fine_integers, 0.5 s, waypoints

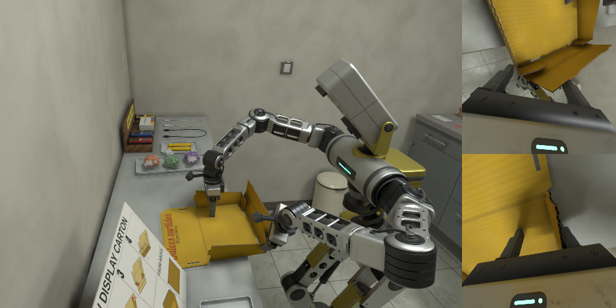R 523 -173 15, 1 0 -100, -1 -100 0, 64. L 370 61 77, 11 -62 -78, -41 -74 53, 97. Base. Camera 667 815 733, -19 -88 -44, -98 18 5
52318,-17300,1471,-31406,139,-196,6419,36950,6111,7716,24431,-4821,3122,9659,0,0,0

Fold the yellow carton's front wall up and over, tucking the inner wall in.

52180,-17300,586,-31600,133,-95,6439,39330,4722,7561,25006,-386,4690,9359,2,-16,-4
